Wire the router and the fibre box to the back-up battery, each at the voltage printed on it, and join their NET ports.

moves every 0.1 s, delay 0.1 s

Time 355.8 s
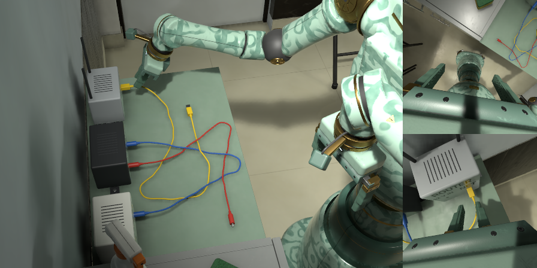C552 R453764501450587502503500600026e551731500 L560692368500600500454500589110e598637307

R519501491500519500500
R519501491500519500500
R520501490500519500500
R520500490500519500500
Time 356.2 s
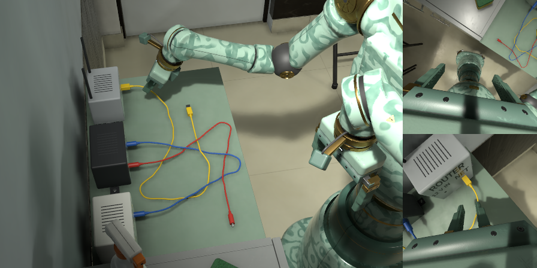C552 R461764497452586515531500595026e557736493 L560692368500600500454500589110e598637307

R520500491500519499500
R519501491501519499500
R520501490501519500500
R520501490500519500500
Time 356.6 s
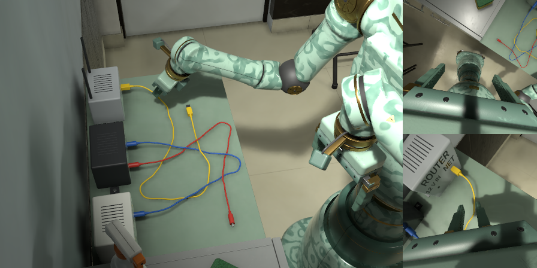C552 R469765493458586528556500583026e561741482 L560692368500600499454500589110e598637307

R520500490500519500500
R520501490500519499500
R521501490500519500500
R521501490501519500500
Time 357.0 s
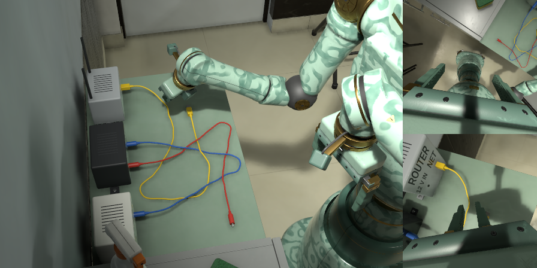C552 R478765489467587538576501565026e564742469 L560692368500600499454500589110e598637307

R521500490501519500500
R520500490500519499500
R520501490500518499500
R518501491500516500500
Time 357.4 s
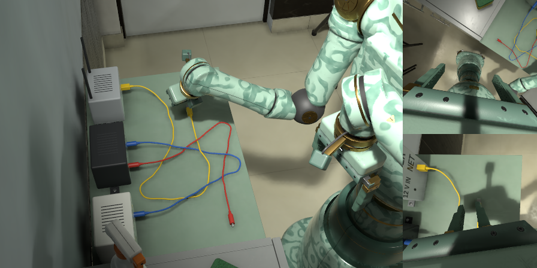C552 R486765484479587545591500542026e567742457 L560692368500600500454500589110e598637307

R514500493501512500500
R509500495501508500500e502498493
R504500498
hold
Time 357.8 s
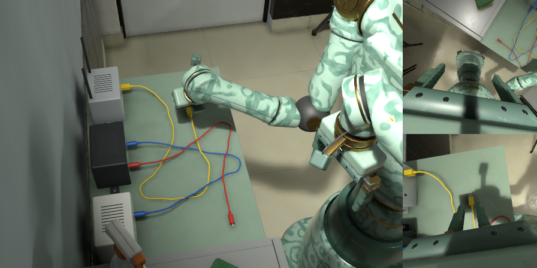C552 R491766481486586549596500527026e568741450 L560692368500600500454500589110e598637307

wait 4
R500499500
hold
R500499500
hold
hold
R500507502
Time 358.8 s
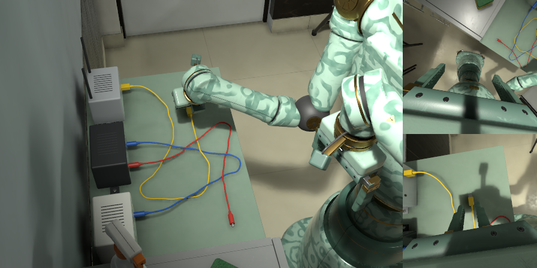C552 R491766482486586549596500527026e568741450 L560692368500600500454500589110e598637307

R499515504499501500500
R499522506
R500524506500502500500
R500522505
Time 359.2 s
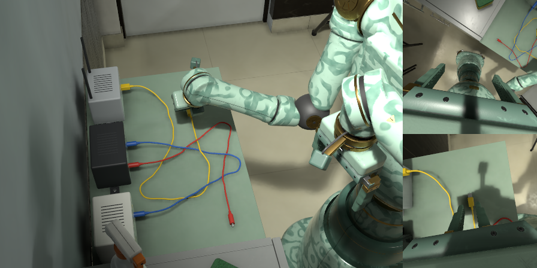C552 R491771483487587548596500526026e569741453 L560692368500600500454500589110e598637307

R499517504
R499512504
R500507504
R500504503
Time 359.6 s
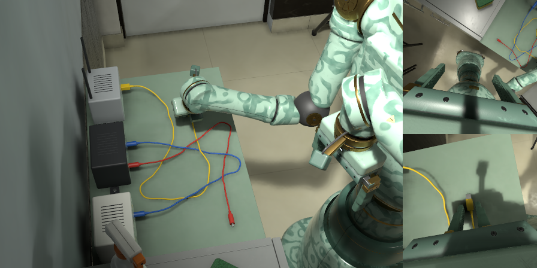C552 R490779485487586549597500525026e569742456 L560692368500600500454500589110e598637307

R500503502
hold
hold
hold
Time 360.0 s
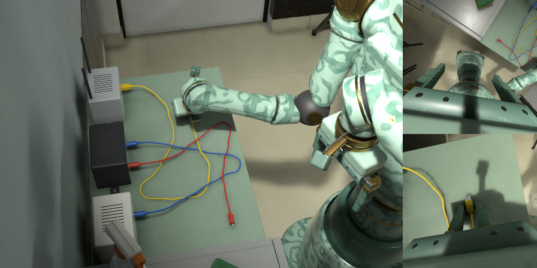C552 R490779485487586549597501525025e570743457 L560692368500600500454500589110e598637307

R500502501500500499474
hold
hold
hold
hold
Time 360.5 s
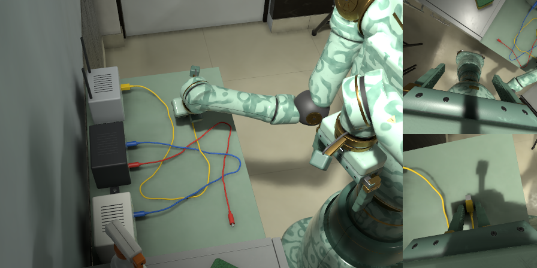C552 R490779485487587548597500525025e569742456 L560692368500600500454500589110e598637307

hold
hold
hold
R501498502
R501491501e498500500
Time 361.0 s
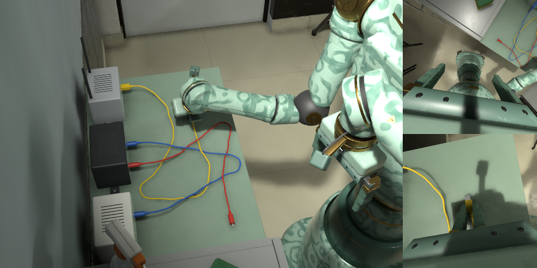C552 R490779485487587548597500525014e569742457 L560692368500600500454500589110e598637307

R499483497500499500500
R498480490500496500500
R497481480500492500500
R495485470500487500500
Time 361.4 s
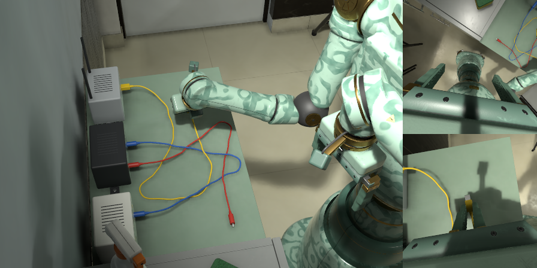C552 R490773483486587548596500529014e569742455 L560692368500600500454500589110e598637307

R493489463500483500500
R493491459499482500500
R493492457499481500500e503500496
R492491455499480501500
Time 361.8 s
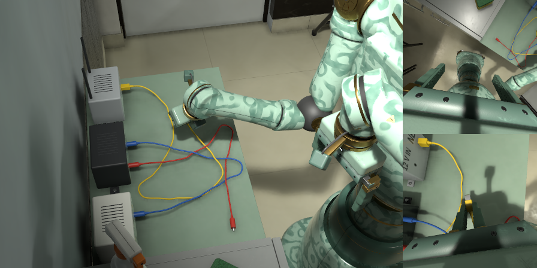C552 R487769468475587543586500551014e570742451 L560692368500600500454500589110e598637307

R492491456500480500500
R493491455499481500500
R493492455499481500500
R493492455500481500500e495498497
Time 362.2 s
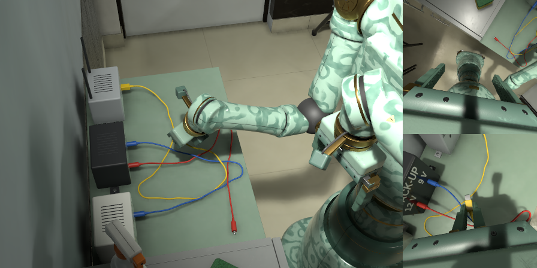C552 R483765449464587534569500573014e570741448 L560692368500600500454500589110e598637307

R493492455500480500500
R493491456499480500500
R494492455499481500500
R494492455499481500500
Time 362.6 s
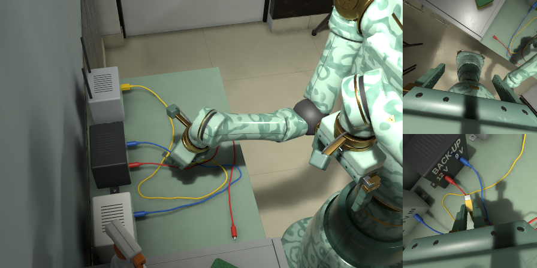C552 R480762430456587523546500589014e567739446 L560692368500600500454500589110e598637307

R494491454499480501500
R494491455499480501500e486493496
R494491456500481500500e484492495
R494491456500481500500
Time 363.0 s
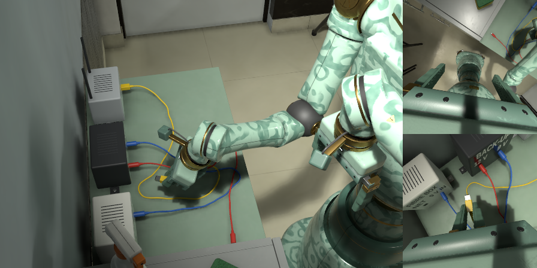C552 R477758411451586510519500598014e563737443 L560692368500600500454500589110e598637307

R495492456499481500500
R495492456499481500500
R496492462499483500500
R497493471499487500500
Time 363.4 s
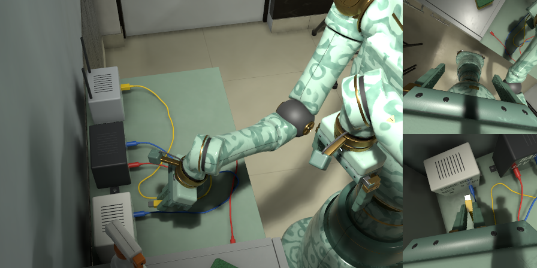C552 R475755393450587497492499600014e556732439 L560692368500600500454500589110e598637307

R499496482499492500500
R499498492
R500499498
hold
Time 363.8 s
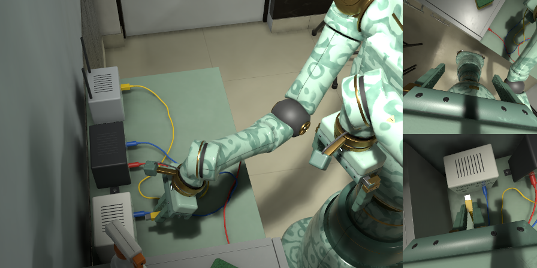C552 R474754387451587491483500598014e553730437 L560692368500600500454500589110e598637307

hold
hold
hold
R500501500
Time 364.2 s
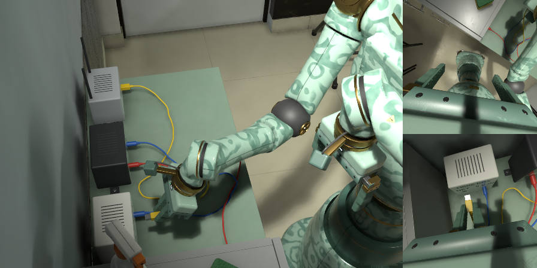C552 R474754387451587491483500598014e553730437 L560692368500600500454500589110e598637307

R500510498
R499521495
R497530493
R494533492
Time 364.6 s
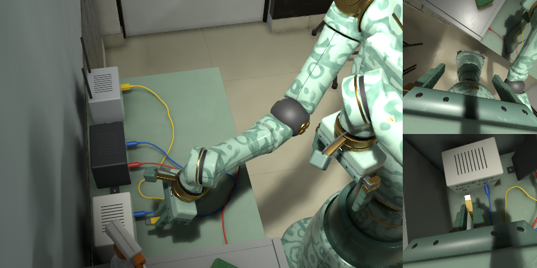C552 R473760385451587491483500599014e552730438 L560692368500600500454500589110e598637307

R494527493500499500500e490496504
R495518495
R495509497
R495504498
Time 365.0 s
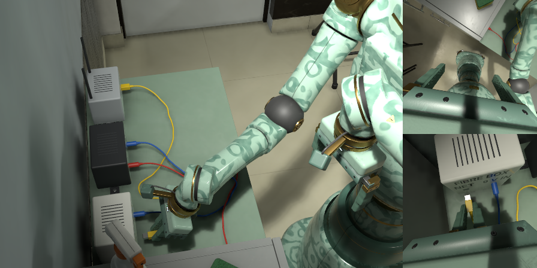C552 R471770382451587491482500598014e549728439 L560692368500600500454500589110e598637307

R495501499
R495499499
R495499499
R495499499
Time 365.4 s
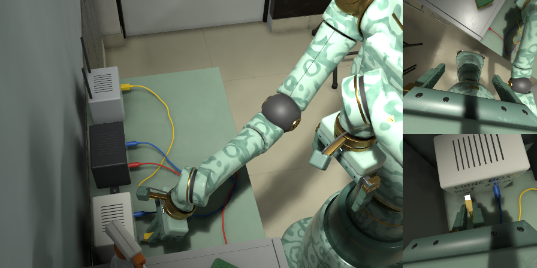C552 R468771382451587491482500598014e547727438 L560692368500600500454500589110e598637307

R495500500
R495499499
R495500499
R495499499
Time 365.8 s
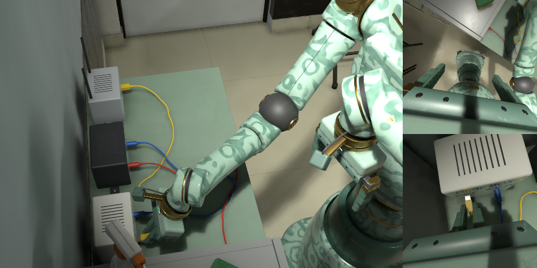C552 R466771381451587491482500598014e545725438 L560692368500600500454500589110e598637307

R495499499
hold
hold
R498499500
R497499500499500502500
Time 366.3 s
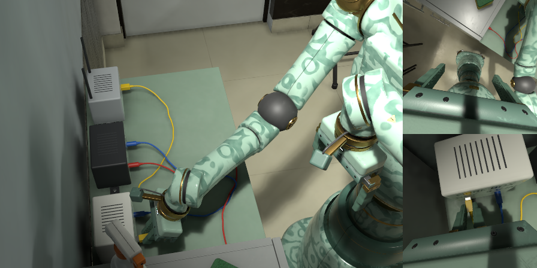C552 R466771381452587491482500598014e544724437 L560692368500600500454500589110e598637307

R495500499499500503500
R492500499499500504500
R490500498
R490500498
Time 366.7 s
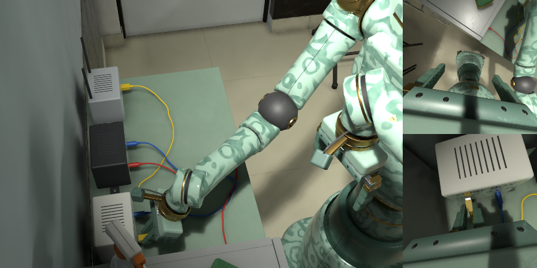C552 R465771381450586491482500598014e544724437 L561692368500600499454500589110e598637307

R490499498500500501500
R492499499500500500500
R493499499500500499500
R493499499500500499500
